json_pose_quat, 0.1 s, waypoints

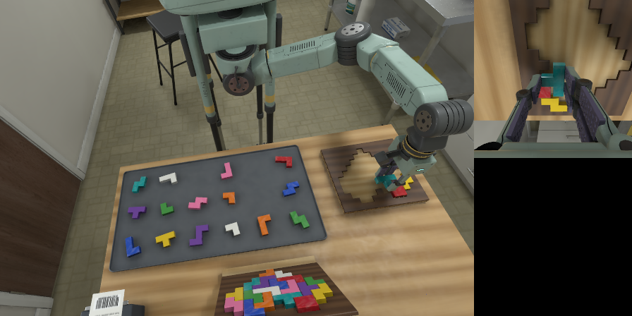R 667 348 61, 0 0 -100, -100 2 0, 34. Base. Camera 942 -56 704, -56 0 -83, 14 98 -10
{"arm": {"position": [0.667, 0.348, 0.061], "rotation": [0.002, 0.700, -0.714, -0.001], "gripper": 0.034}, "base": [0.000, 0.000, 0.000]}

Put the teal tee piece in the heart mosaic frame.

{"arm": {"position": [0.669, 0.347, 0.058], "rotation": [0.000, 0.696, -0.718, -0.001], "gripper": 0.026}}
